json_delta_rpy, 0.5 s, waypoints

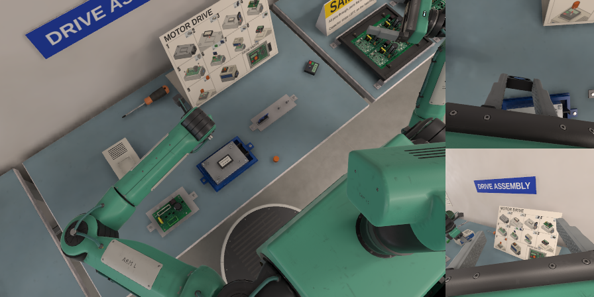R 408 -473 416, 84 54 -7, 54 -84 5, 110. L 540 52 130, 32 -8 -94, -25 -97 0, 39. Base. Camera 174 228 1064, 27 -22 -94, -62 -79 1

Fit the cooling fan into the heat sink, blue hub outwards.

{"right": {"position": {"x": 0.1, "y": 0.2, "z": 0.0}, "rotation": {"roll": -0.1, "pitch": -0.1, "yaw": 0.0}}, "left": {"position": {"x": -50.8, "y": -49.3, "z": 1.1}, "rotation": {"roll": 0.0, "pitch": -0.2, "yaw": -32.1}, "grip": 0.23}, "base": {"forward": 0.0, "left": 0.1, "turn_left": 0.0}}
